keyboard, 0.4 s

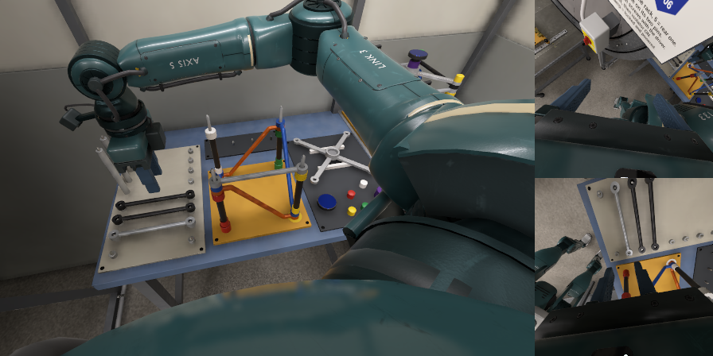R -220 360 323, 0 100 -2, -21 2 98, 36. L -291 35 -236, -35 84 41, 68 -8 73, 110. Base. Head -42 48. Camera 559, 0 74 67, 100 0 0

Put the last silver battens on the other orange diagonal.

R> a60 f82 s6
